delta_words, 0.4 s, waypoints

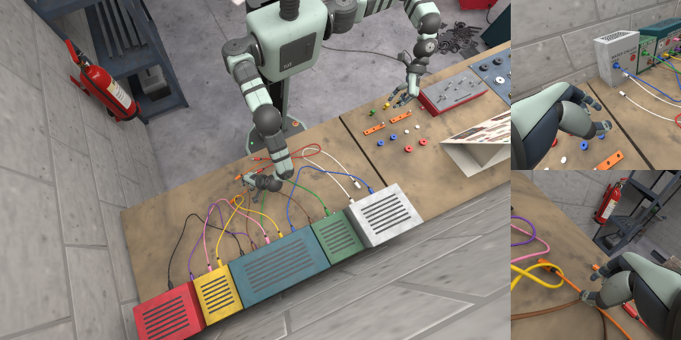R -122 1044 306, -29 94 -19, -66 -5 75, 13, tips 13 22 105, 12 57 105, 6 37 62, -8 33 55. L 484 841 584, -55 81 -20, -33 1 94, 12, tips 12 -22 104, 13 -57 105, 6 -36 62, -8 -34 55. Base. Camera 1092, -7 93 35, 100 8 0

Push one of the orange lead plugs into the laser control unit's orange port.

R down 3 tipaway 0 close 1t500500500i500500500m500500500r500500500 L right 0 open 1t500500500i500500500m500500500r500500500 B500500500
